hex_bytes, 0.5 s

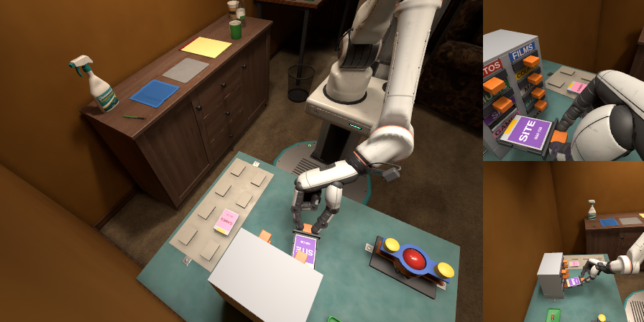R 137 604 252, -18 81 -56, -95 0 31, 7, tips 22 46 177, 22 85 178, 9 64 89, -14 60 80, -31 59 72. Base. Camera 719, -5 78 62, 100 7 0

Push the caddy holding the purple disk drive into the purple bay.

8A883C8577EC81E813FFF800800800800800800800800800800800800800800800800800800
